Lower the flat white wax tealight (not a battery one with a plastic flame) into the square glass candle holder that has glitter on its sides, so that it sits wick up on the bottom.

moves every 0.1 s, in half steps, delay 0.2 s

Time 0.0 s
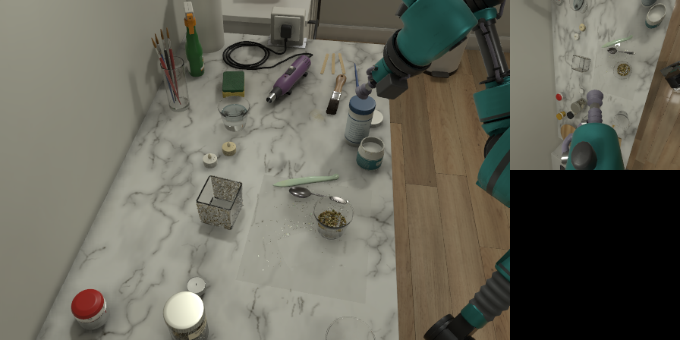C548 R541621402461586532592535517040e592598446

hold
R488510496492498506500
R470528487480492513500
R455546478473490519500
R441558474471492521500
R435562470471494519500
R433564470473494517500
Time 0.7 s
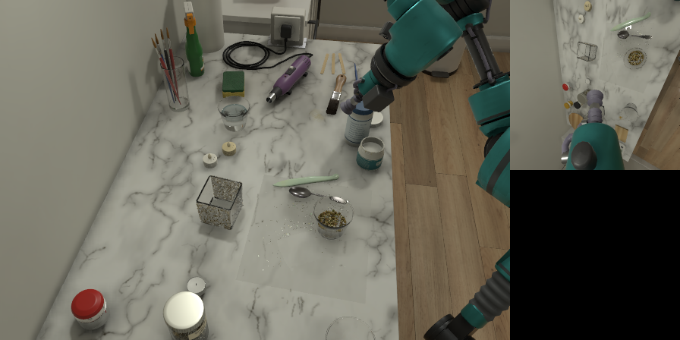C548 R533629398451585516587547515040e588604450

R433566470477496515500
R433566468482498513500
R433566470486500511500
R433566470488500508500
R431566469488500506500
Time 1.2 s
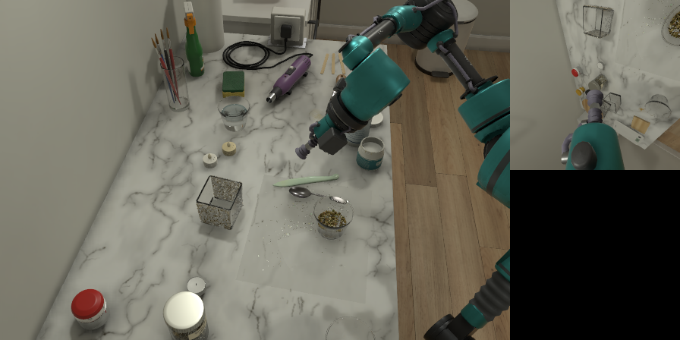C548 R513649389438578496578562505040e575618452

R431566469490502506500
R435566470492504504500
R437568470494504502500
R437570472494502500500
R439572472494502500500
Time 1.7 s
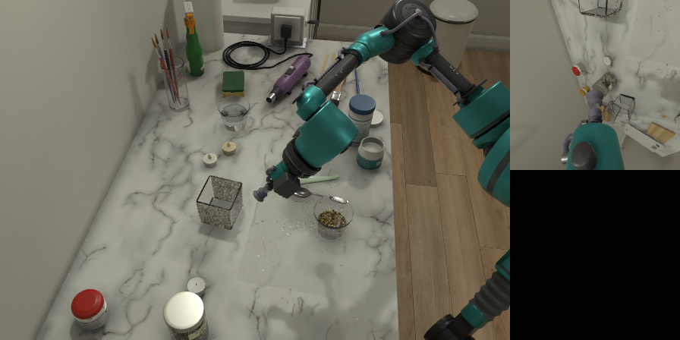C548 R496665381435576491576565498040e566619444

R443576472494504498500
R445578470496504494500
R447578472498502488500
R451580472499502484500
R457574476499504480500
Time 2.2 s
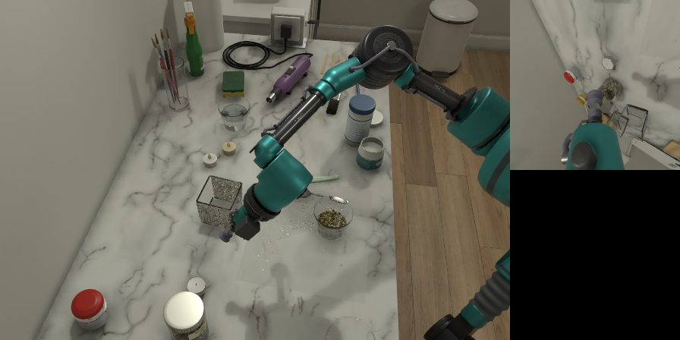C548 R479688373439579489580560493040e550624424

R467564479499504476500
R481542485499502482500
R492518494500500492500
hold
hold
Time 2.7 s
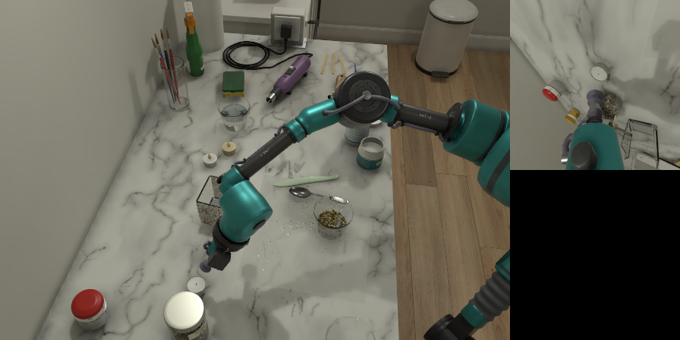C548 R471702368453588490588547490040e543636413

hold
R498504508504492496500
R495510516510486492500
R493514524514480489500
R493516528516476487500
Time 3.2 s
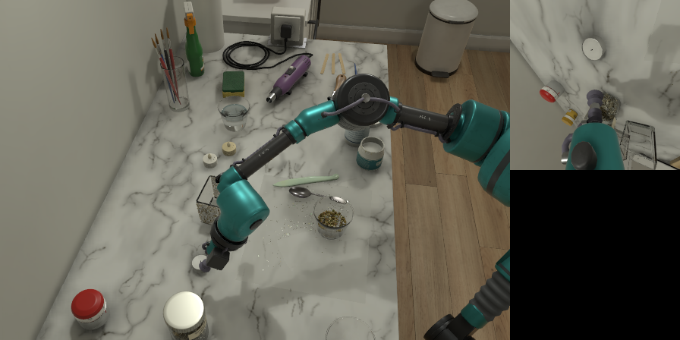C548 R471703370456589491590544497040e543637413

R493518530516474487500
R493518528514472487500
R493516528513474484500
R495516526512476486500
R495512520510480490500
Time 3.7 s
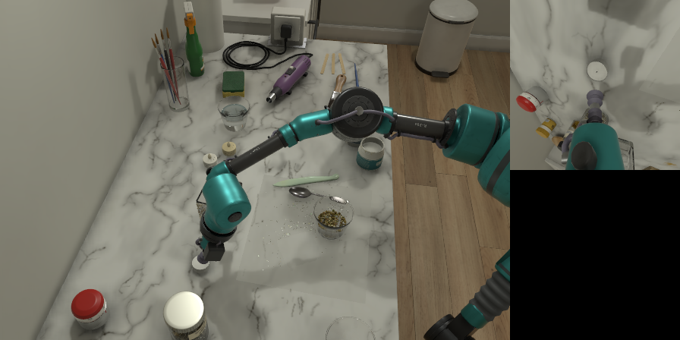C548 R469708378470595495592530525040e542644412

R495508514506486492500
hold
hold
hold
R496520500502500496460
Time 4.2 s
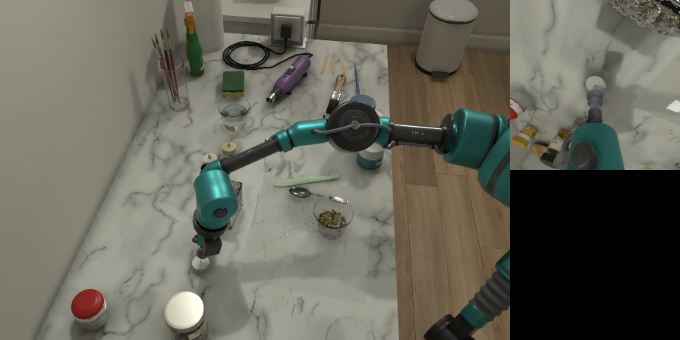C548 R468710381476597497590523536040e541647409

R492538502502500494500
R494536500500500496500
R498526500
R502514500
R506504500
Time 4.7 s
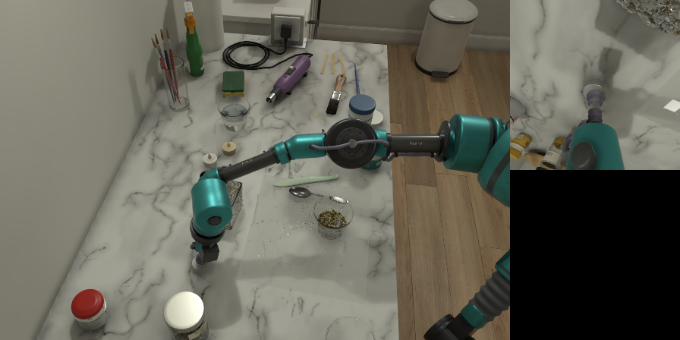C548 R467717381479598498591520536000e540654405

hold
hold
hold
R500478504499500516500
R500450506499500530500
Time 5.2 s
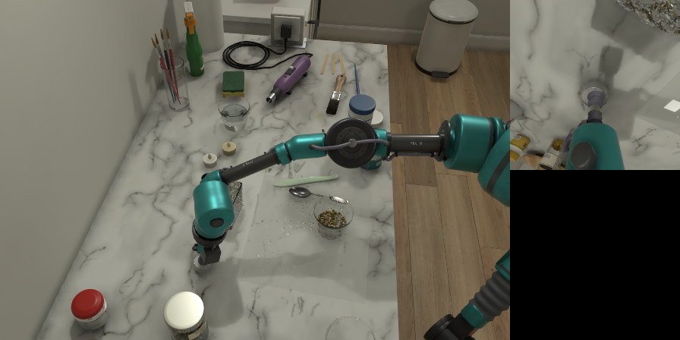C548 R467717381479598498591520536000e541653406

R504424508497500534500e520432569
R505410516499500530500
R509410534499500518500
R514422551502500502500
R517452573503502484500
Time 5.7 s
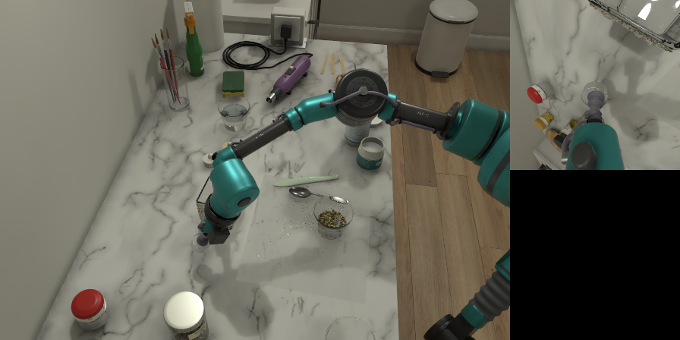C548 R469697386455589497583544536000e546636423

R521480589503502472500
R523500593501500466500
R523508589501498462500
R517508573499500462500
R512506550499500466500
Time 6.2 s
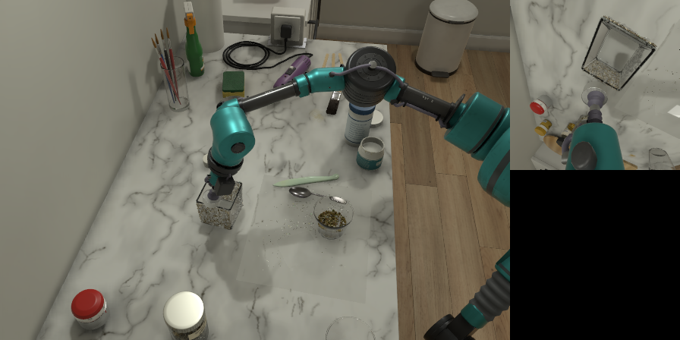C548 R474691409478598498591521536000e550637432

R507502522499500480500
R502500504500500494500
hold
hold
R498528502502500494500
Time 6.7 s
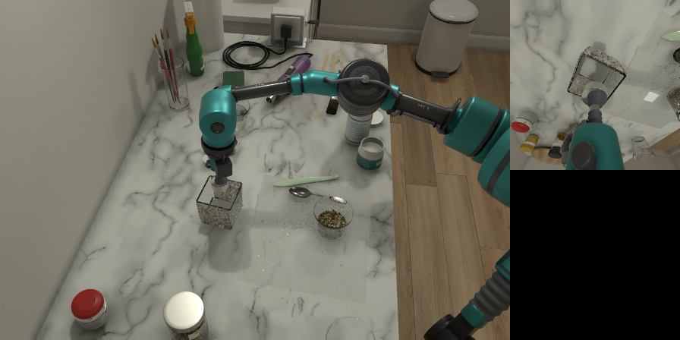C548 R476692416495600497593506536000e548640429

R496556504504500490500
R496570506
R498572508
R500564508500500500500
R498552506
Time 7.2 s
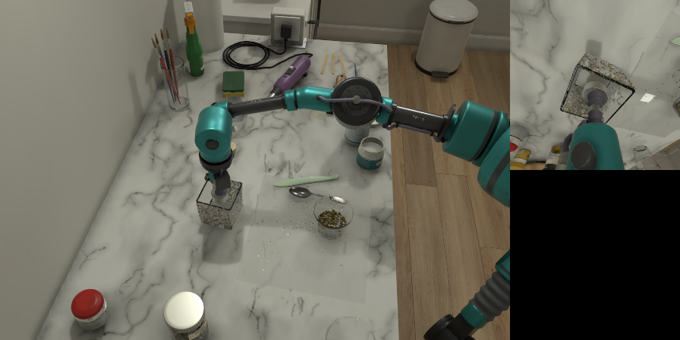C548 R476706417499600500593501536000e545648424

R498538504
R500528502
R500514500
hold
hold
